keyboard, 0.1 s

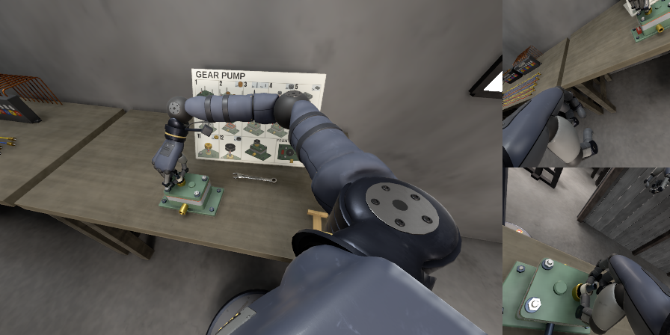R -236 455 353, -1 100 -2, -44 -2 -90, 5, tips 18 33 105, 18 61 107, 6 45 63, -10 43 55, -22 42 51. L -532 314 -85, 0 100 0, 21 0 -98, 9, tips 18 -30 107, 18 -64 107, 7 -43 74, -10 -40 66, -22 -39 60. Base. Head -42 48. Camera 1413, 0 74 67, 100 0 0

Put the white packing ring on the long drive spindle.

R> f2 w1 x5
